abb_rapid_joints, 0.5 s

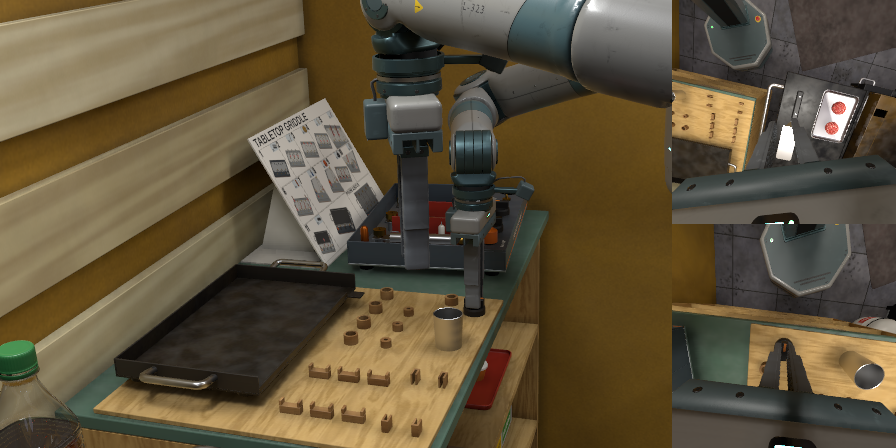R joints 59 55 -85 137 -117 89 -75, 388 -245 896, 1 0 -100, 39 92 0, 11. L joints 113 56 -98 110 106 -97 54, 542 329 1199, 0 0 -100, 0 100 0, 28. Torso joints 796. Base. Camera 629 1234 1528, -1 -95 -31, -100 3 -6
T_ROB_R: MoveAbsJ [59.4,55.4,-84.8,137.5,-117.0,89.1,-75.4], vmax, fine, tool0;
T_ROB_R: g_MoveTo 10.9;
T_ROB_L: MoveAbsJ [113.4,56.3,-97.9,110.0,105.9,-96.6,53.7], vmax, fine, tool0;
T_ROB_L: g_MoveTo 27.6;
Set_torso [795.6];
Set_base [0.0,0.0,0.0];

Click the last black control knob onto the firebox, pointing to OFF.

T_ROB_R: MoveAbsJ [66.9,57.6,-81.5,141.2,-106.8,92.5,-74.5], vmax, fine, tool0;
T_ROB_R: g_MoveTo 0.0;
